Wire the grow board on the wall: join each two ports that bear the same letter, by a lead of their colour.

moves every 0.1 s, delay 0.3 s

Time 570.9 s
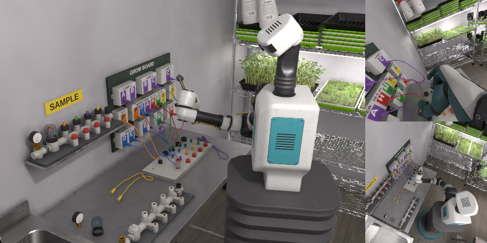C524 R502671688451556567581500559039t515510616i515584617m507543574r490540566l479539560e577676636

B489470497
B487466497
B486464496
B485462495
B485461495
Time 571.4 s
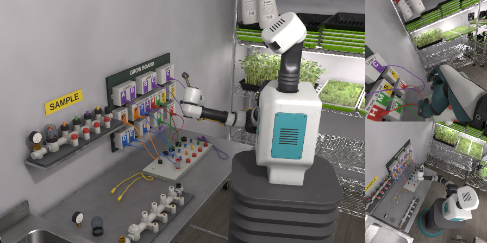C524 R509671700452556567581500558039t515510616i515584617m507543574r490540566l479539560e583676646

B485461496
B486463496
B487466496
B488469496
B489474497
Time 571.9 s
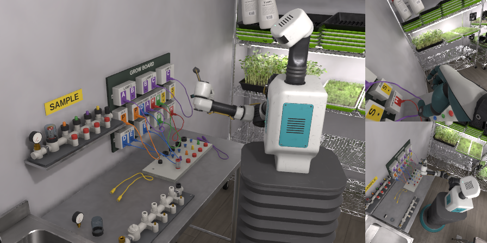C524 R523671720453556568582500557039t515510616i515584617m507543574r490540566l479539560e595676664

B492479498
B494485499
B497492499
hold
hold
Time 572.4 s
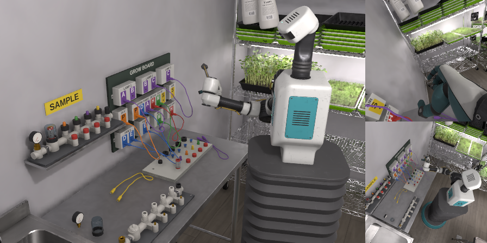C524 R532671734454556568583500556039t515510616i515584617m507543574r490540566l479539560e604676678

hold
hold
hold
hold
hold
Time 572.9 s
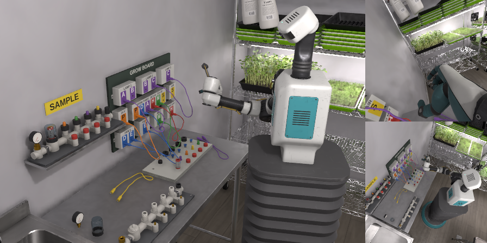C524 R532670735454556569583500556039t515510616i515584617m507543574r490540566l479539560e605676680

hold
hold
R499500498
R500506499e502505502
R500514499e502512503
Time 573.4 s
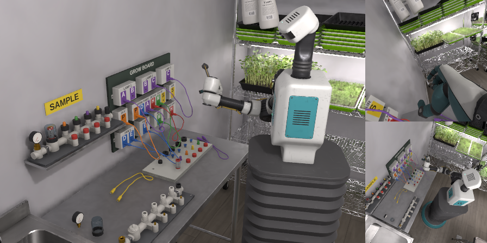C524 R533671735454556569583500556039t515510616i515584617m507543574r490540566l479539560e606676680

R500517499e501517503
R499512499e501512503
Re501504503
hold
hold
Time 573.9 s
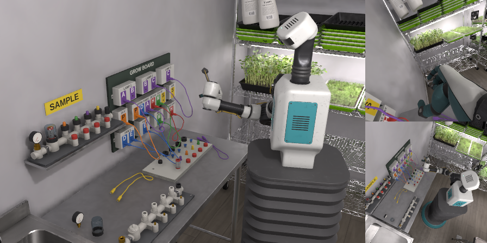C524 R533677735454556569583500556039t515510616i515584617m507543574r490540566l479539560e606681680

hold
hold
R501504500499499499500
R502510500498499498500
R504520500496498496500
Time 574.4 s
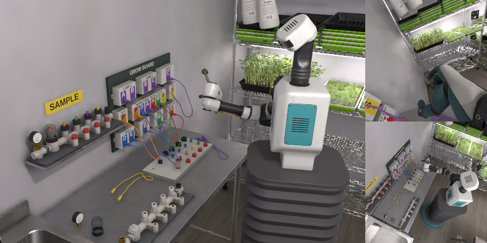C524 R533677735454556569583500556039t515510616i515584617m507543574r490540566l479539560e606682680

R507530500494497495500
R512540501492496494500
R515548501490496493500
R516552503489496492500
R515554505489496493500
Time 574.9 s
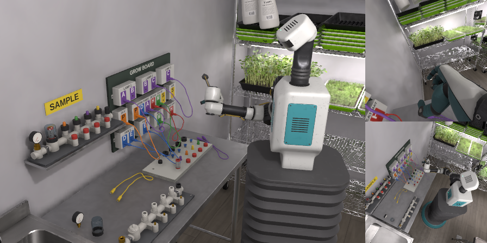C524 R535688736455563563581499559039t515510616i515584617m507543574r490540566l479539560e610681681

R510554508491497494500
R505552510493497495500
R500546508495496495500
R498537505496496496500
R498526501497497497500
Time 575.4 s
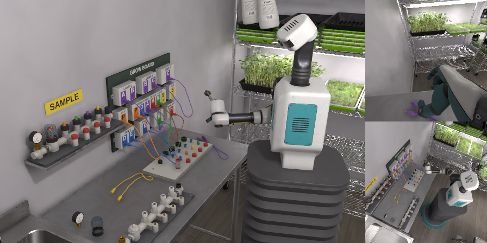C524 R543717739460578548577500564039t515510616i515584617m507543574r490540566l479539560e620681680

R499515499
R499506499500499499500
hold
hold
hold
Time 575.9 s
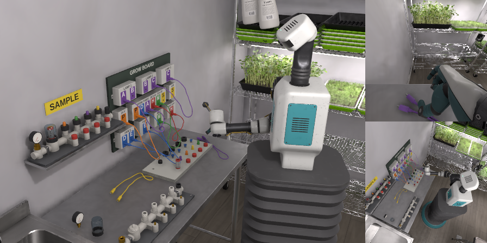C524 R542733740462583541574500568039t515510616i515584617m507543574r490540566l479539560e616689673

hold
R500498499
hold
R501498499
hold
R500498500
hold
R499498500
R497498502501501499500
R493499506503502497500
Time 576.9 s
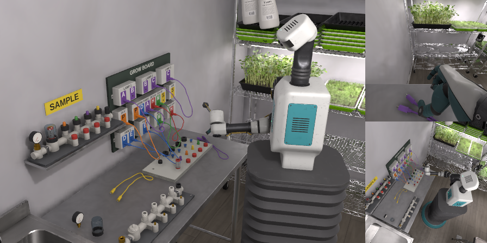C524 R543733741462583541573500568039t515510616i515584617m507543574r490540566l479539560e616689673

R488502511506503494500
R484506514507503492500
R485514512506503493500
R490521507504502495500
R496521502
